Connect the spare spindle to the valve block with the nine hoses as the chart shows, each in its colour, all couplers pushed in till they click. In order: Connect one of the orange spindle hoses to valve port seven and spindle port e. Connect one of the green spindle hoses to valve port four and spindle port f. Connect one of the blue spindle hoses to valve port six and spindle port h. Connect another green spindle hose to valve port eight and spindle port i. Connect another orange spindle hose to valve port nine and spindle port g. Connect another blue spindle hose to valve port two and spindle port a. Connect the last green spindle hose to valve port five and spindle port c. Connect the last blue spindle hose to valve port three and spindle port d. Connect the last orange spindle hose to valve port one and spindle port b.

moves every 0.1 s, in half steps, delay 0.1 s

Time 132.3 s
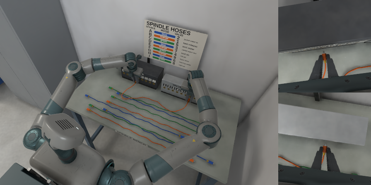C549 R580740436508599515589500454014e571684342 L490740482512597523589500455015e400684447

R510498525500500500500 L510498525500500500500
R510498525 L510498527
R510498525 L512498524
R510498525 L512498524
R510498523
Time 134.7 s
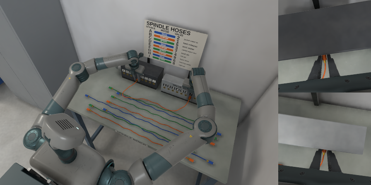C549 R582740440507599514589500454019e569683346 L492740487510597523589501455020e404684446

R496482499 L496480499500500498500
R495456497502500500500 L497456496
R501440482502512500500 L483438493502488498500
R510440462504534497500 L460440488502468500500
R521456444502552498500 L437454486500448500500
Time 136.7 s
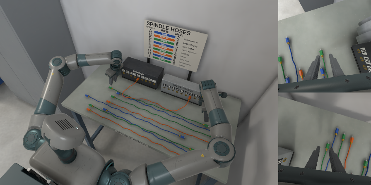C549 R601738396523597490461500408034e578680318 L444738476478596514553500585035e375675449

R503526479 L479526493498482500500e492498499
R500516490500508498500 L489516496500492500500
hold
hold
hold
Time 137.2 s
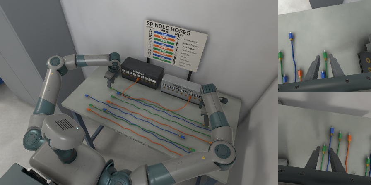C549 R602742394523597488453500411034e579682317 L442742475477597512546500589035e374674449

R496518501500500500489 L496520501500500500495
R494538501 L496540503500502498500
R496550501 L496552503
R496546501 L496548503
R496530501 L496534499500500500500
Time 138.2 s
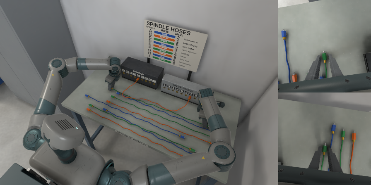C549 R601751394523597488453500412023e580686317 L441752476477597512547500588030e373680451

hold
hold
hold
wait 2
R498474500500498500500 L500472498
R493446505500494500500 L504442499500506500500
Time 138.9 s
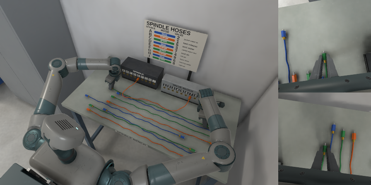C549 R601751394523597488454500411014e580686317 L441751476477597512547500588015e374679451

R476416528500476500500 L527414502500524500500
R455404550500456500500e479454536 L551406502500544500500e542456483
R441412570500438500500e475454547 L572414505502560500500e556460483
R436426577500432500500 L580430505502566500500e558470482
R434446580500432500500 L582448505502568500500e557484487
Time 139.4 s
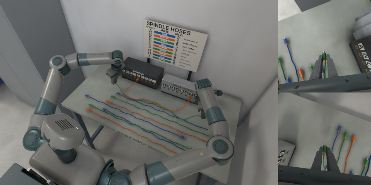C549 R593734405525597495483500401014e576677323 L452734477481597518571500570015e381671447

R432460580500432500500 L584464505500568498500e555494489
R432478580500432500500 L582478505500568498500
R430490580502430500500 L582490505500568498500
R430498580502430500500 L582498505502570500500
R430500580502430500500 L584502503502570500500
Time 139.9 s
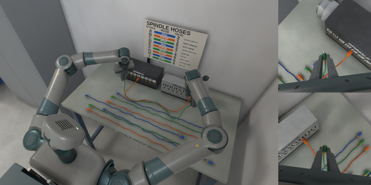C549 R579729422525597508534500406014e573675332 L470729478493597524596501527015e392671445

R430504580500432500500 L584506503502568498500
R430506578500432500500 L584508503500568498500e548520494
R430510578500432502500 L582512503502568498500
R431512576502432502500 L581514501502568500500
R436518569502438502500 L573520500502560498500
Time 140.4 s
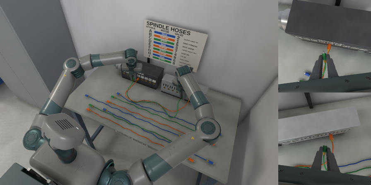C549 R565731439517597519575500434014e569677343 L488732479506597525597500477015e401675444

R445524560502448500500e481516544 L563526500500550498500
R462534539502466500500 L538538500500532498500
R481542517 L518544499
R492532503 L502534498502506500500
R498518498 L498518498
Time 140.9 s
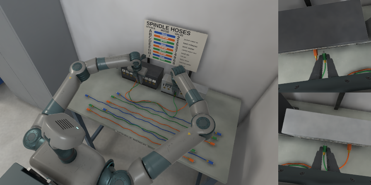C549 R558739447511597523589500454014e567680348 L497739479512597523589500455014e406681445

hold
hold
hold
L498498498
hold
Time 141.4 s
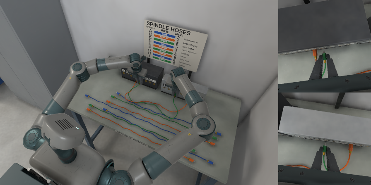C549 R558740447511597523589501454014e567681348 L497740479512597523589500454014e406682445

hold
hold
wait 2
R501498504 L501498504
R504498512500498498500 L504498512
R507498519 L507498519
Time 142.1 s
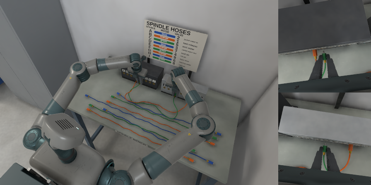C549 R559740448511597523589500454014e567681349 L497740479512597523589500454014e407682444

R510498523 L508498523500498498500
R512498524 L510498525
R510496525 L512500524
R510498525 L512500524
R508498523
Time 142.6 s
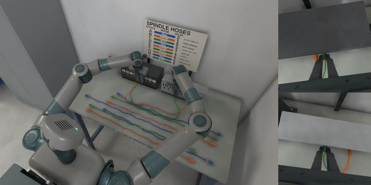C549 R561739451511597521589500455014e564682353 L499740483511597521589500455015e411684443

R502498510 L503500508
R498498502 L500500502
R498498500 L500500500
hold
L500500500
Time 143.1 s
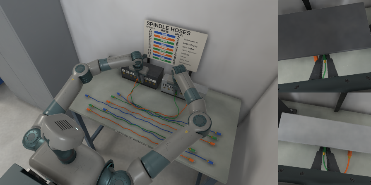C549 R561739452512597522589499455014e565681353 L499740483511597522589500455015e410683443

hold
R498498502
hold
R498498498500500500500 L498498498500500500500
hold
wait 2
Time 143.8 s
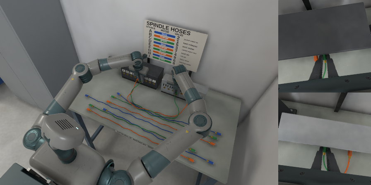C549 R561739452512597522589500455014e565681352 L499740483511597522589500455015e410683444

hold
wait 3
R498496498500500500515 L498498498500500500515
R498496498500500500505 L498498498500500500505
hold
hold
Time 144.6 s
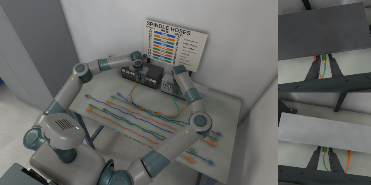C549 R561739451512597522589500455019e565681352 L499740483511597522589500455020e410683443

R496492499 L496492499
R496470499502500500500 L496470499
R503446491502504500500 L493446495502496498500
R526438463502524500500 L477438485502482498500
R554446431500544500500 L459446474502464498500
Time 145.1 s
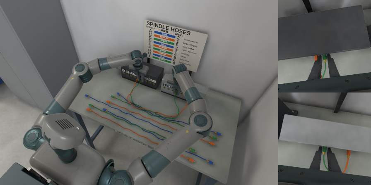C549 R561734451512597523589500454019e565678351 L499735483511597523590500456020e409680443

R574466405500560500500 L445462471504450499500
R584478395500564500500 L442476467504444499500e468470501
R586488393500566500500 L438486468504444499500e470474503
R586492393498568500515 L438492466502442500515e472478501
R584496393498568498500 L435498464502442500500e476484502
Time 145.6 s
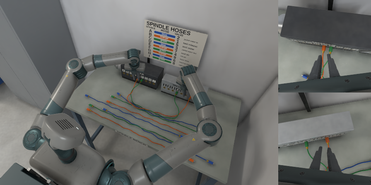C549 R577728431520597517561501421019e572676334 L488728477503596529600500491020e401673444

R584500393498568498500 L435500464502442502500e480486501
R584506391500568500500 L435506464502442502500e482490503
R584512391500568500500 L435512464502442502500e482494503
R584518391500568500500 L437520464502442502500e484496503
R582524393498568500500 L437526462502444502500e485502505
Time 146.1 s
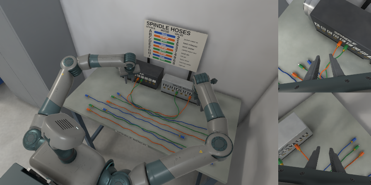C549 R594729411525597506520501402034e577677322 L476729470492595530596499529035e396670444

R582528391498568500500 L437530462500444502500
R580532394498566498500 L437532462500444502500
R571532403498560498500e513520455 L444532465500448502500e490496500
R560530417500550498500 L450532470501456504500e493484495
R543530440500536500500 L464532477500468502500e497488496
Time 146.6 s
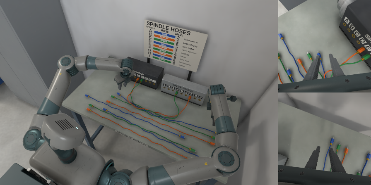C549 R613737386524597491468500405034e581683308 L462737462478594525574499568035e391669445

R526528461500524500500 L475530486500478502500
R513520480 L487522492
hold
hold
L498498498
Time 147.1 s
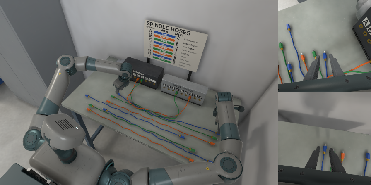C549 R618742380523597488455500411034e582685305 L458742460474594522565500576035e391669445

hold
hold
hold
R494520499500500498496 L496520503500502500495
R492540499 L494540503
R494554499 L494552503
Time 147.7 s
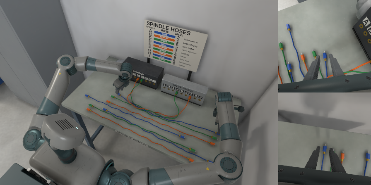C549 R617743380523597488455500411034e582686305 L458743460474594522565500576030e391671446

R496548501500500500506 L496548503
R496532499 L498532500
R496518499 L498518498
hold
L496502499
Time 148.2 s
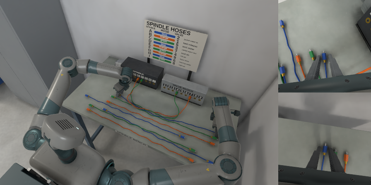C549 R617751380523596488455500411030e583689304 L458751460474594522565500576030e391675447

hold
R498496500500500500470 L498500500500502500471
hold
hold
R498498498 L498498498
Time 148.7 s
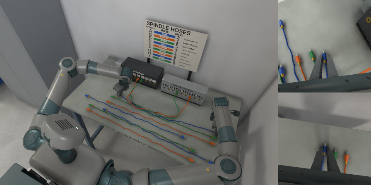C549 R617752380523597488455500411014e583689305 L458752460474594522566500575014e391675447

hold
hold
R496470501 L498470498
R493442505500494500500 L504442499500504498500
R475414530500476500500 L525416506500520498500e515458481
R455406558500456500500 L549408512502538500500
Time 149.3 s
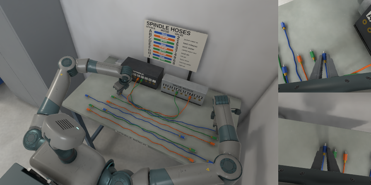C549 R616745381523597489458500409014e582687305 L459744461475594523568500573014e391671446

R438414581500440500500 L568414517502550500500
R434428590500434500500 L576428520502556500500
R432446592500432500500e482466552 L578446520500558500500
R430460592500430500500 L578462518502558500500
R428476591500430500500 L578478518502558500500
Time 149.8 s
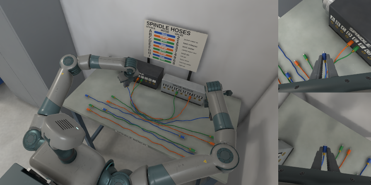C549 R603731400526597500504499400014e579679315 L475730465486594531591501541014e400666441

R428488591502430500500 L578490518502558498500
R430500590502432500500 L578498518502558498500
R430502590502432500500 L580502515502558498500
R428506591500432500500 L580506515502558498500e539522494
R427506589500432500500 L580508515502558500500
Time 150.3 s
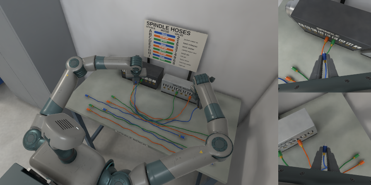C549 R589730419523597513552499415014e576678326 L493730468500594534600500499014e407670440

R426510591500432500500 L579512513500560500500
R427514587502432500500e479508560 L577514514500558498500
R434520580502438500500e479510558 L569520513502552498500
R444526566502448500500 L557528511502544498500
R462536543502466500500 L537538504502528498500
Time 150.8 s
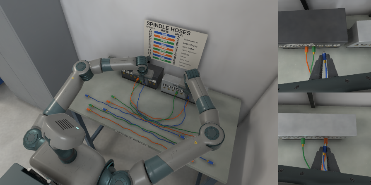C549 R575734437514597522586499448014e572679338 L509734471513594531592500460014e415676439

R481542519 L516544501
R493534505 L504534499
L498516498500502500500
hold
R497498496 L496498499500500500500
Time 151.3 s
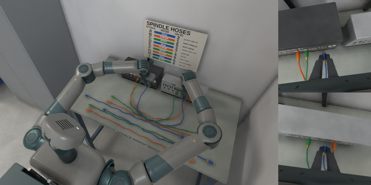C549 R573740440513596524589500455014e572683340 L511740472516594530589500454014e416680440

hold
hold
R501498504498500502500 L501498506
R504496512 L504498512
R507496519 L507498519
R510498523 L507498521
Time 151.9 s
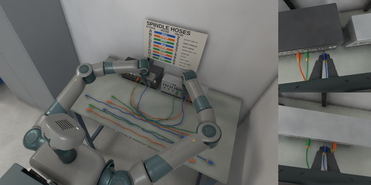C549 R573740442511597523589500455014e571683342 L512740473516594530589500454014e417681439

R512498522 L510498525
R510498525 L510498525
R510498525 L510498525
R510498523 L509498521e517502493
R503498508 L504500510e502496498
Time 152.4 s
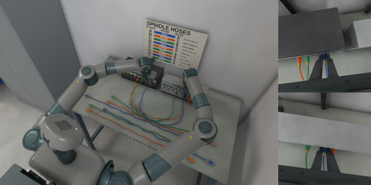C549 R575740444510597521589500455014e569683346 L513740476514595528589500454014e421683437

R498500502 L500500502
R498500500 L498500500
hold
hold
hold
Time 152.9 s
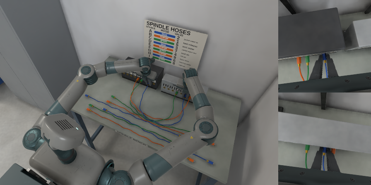C549 R575740444511597522589500454014e570683345 L513740476515594530589500454014e420681438

R498498498500500500500 L498498498500500500500
hold
hold
hold
R498496498
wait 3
R498496498500500500514 L496498499500500500515
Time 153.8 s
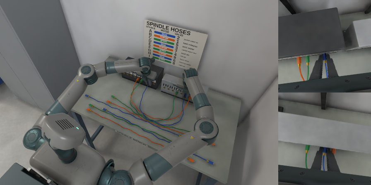C549 R575740444511597522589500455014e570683344 L513740476515594530589500454014e419681438

R498496498500500500505 L496498499500500500505
hold
hold
hold
R496482499502500498500 L498482498502500498500
R495458497 L497456496
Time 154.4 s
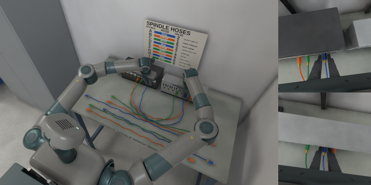C549 R575740444511597522589500455019e570683344 L513740476515594530589500454019e419681438

R504440477504514497500 L478438489502488498500
R522438446502534500500 L448438480500470500500
R537454417500552500500 L421454472500452500500
R545470402500562500500 L408470470500444500500e453460508
R546482397500566500500 L402484469500440500500
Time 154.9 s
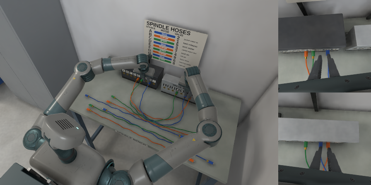C549 R579730435516597521578500438019e572678335 L505730473510594533596500471019e412673439

R548488395498568500515 L400490468498438500515
R548494395498568500500 L397494466498438500500
R546498395498568500500e517496441 L399498466498438502500
R546504395498566500500 L399504466498438502500
R545508393498566500500 L401510463498438502500
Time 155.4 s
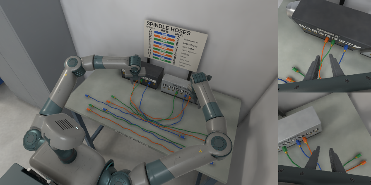C549 R589729413524597510539500408034e577677320 L484728466496594534599499515034e401667441

R545514393498566500500 L399518464498438500500e455490509
R543520394500568500500 L401524463498440500500
R543526394500568500500 L399528464498438500500
R543532394500568500500 L401534461498438500500
R541532402498562500500 L407536464498442502500
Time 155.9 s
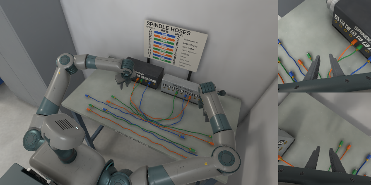C549 R599733391526597498490501400034e581682306 L464733459482594529583499556034e390665443

R534532411498556500500 L416534467498448502500
R525530431498544500500 L435534474498460500500
R516532451498532498500 L454534481498472500500
R510526472500518498500 L472528488498484500500
L487516494
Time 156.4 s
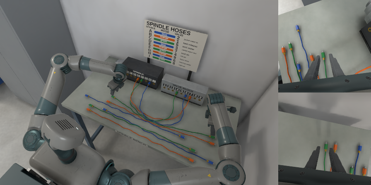C549 R606740375523597489456500410034e582687298 L449740453473594521561499580034e383668446

R499504494500502500500
hold
hold
hold
R498506500500494500495 L498520502500498500496
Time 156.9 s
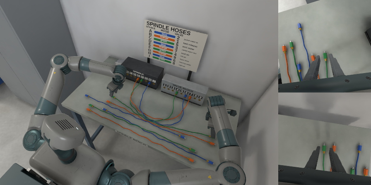C549 R606742374523597488455500411034e582687298 L449742453473594520559500581034e383668446

R498516500500488500500 L497540505e509518507
R498524500500484500500 L497552505
R496526501500482500500 L496548503502498500500
R496532501 L498532500
R496538499 L498518498
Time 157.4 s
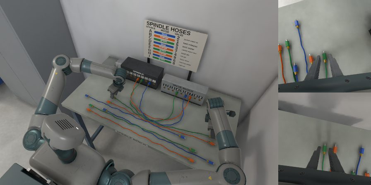C549 R606746374524597490463499407029e583689296 L449750454472594520558500582030e384672448

R498534498 L498508498
R498520498
R498508498
hold
hold
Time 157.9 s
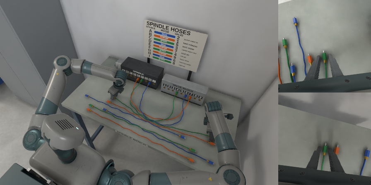C549 R606752374524597490464499407029e583691296 L449752454472594520558500582030e384673448

R498496500502500500470 L498498500500500500470
hold
hold
hold
hold
hold
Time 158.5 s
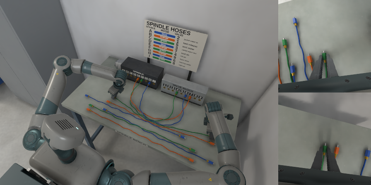C549 R606752374524597491464500407014e583691295 L449752454472594520558500582014e384673448

R498472498e497484509 L498472498
R497446505500496500500 L504446499500504500500
R488416528500478500500 L532418507500522500500
R478406554498460500500 L563408514500540500500
R474412579500444498500 L590412520500554500500
R472426588500438498500 L601426524500560500500
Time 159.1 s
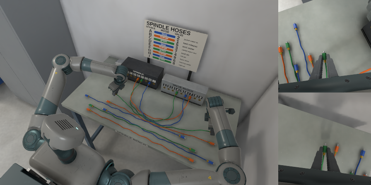C549 R604739380525597495478500402014e582684301 L455739455475594523569500573014e389667444

R470446590500436500500 L603446524502564500500
R466460591500436500500e487472557 L603460524502564498500e564496480
R466476591500436500500 L603478522502564498500e562504484
R466488591502436500500 L605490523502564498500
R468496588502434500500 L607498521502564498500
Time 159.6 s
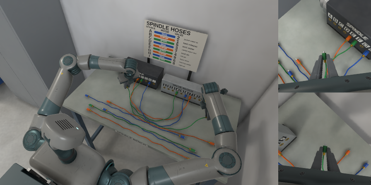C549 R598729399525597506525499403014e579679313 L478729460488594532594501535014e402666440

R468502588502434500500 L607504521502564498500
R468506588502436500500 L606508519502564498500
R466508589502436500500 L604510519502564498500
R464510589500436500500 L604512519502564498500
R465512587502436500500 L603516520502562498500e564536482
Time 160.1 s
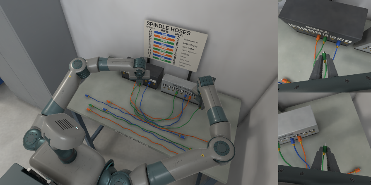C549 R592731418519597517567500426014e577680324 L501731465503594534599501488014e414672438

R468520578500444500500 L594522517502556498500
R474528563502452500500 L577532514502546498500
R482538539502470500500 L548540508502530498500
R491542518e500518514 L523544504
R495530505 L504532499
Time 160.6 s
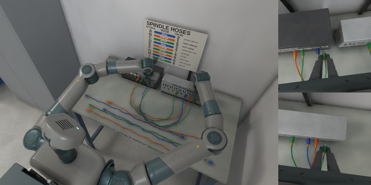C549 R587737432511597522588500453014e575684333 L518737468515594530589500455014e423679435

R496514499
L495504497
hold
hold
hold
R501498504 L501498506
